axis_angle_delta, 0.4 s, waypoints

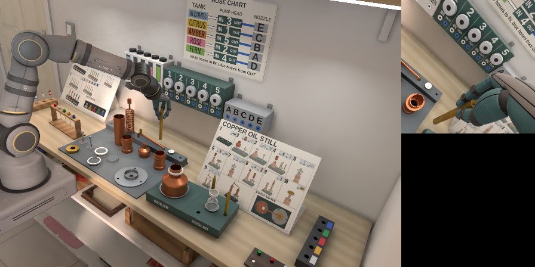R 504 -173 1065, 0 0 -100, 100 -9 0, 2, tips 12 31 105, 21 44 106, 5 48 105. Base. Camera -276 -867 1590, 73 48 -49, 59 -81 9

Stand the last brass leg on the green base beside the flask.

position: -5.3 -16.8 -2.7; rotation: -0.02 0.01 -1.00 12.6; gripper: 0.0; thumb: 0.3 1.2 -0.4; index: -0.2 -0.7 -0.3; middle: 0.0 -0.6 -0.3
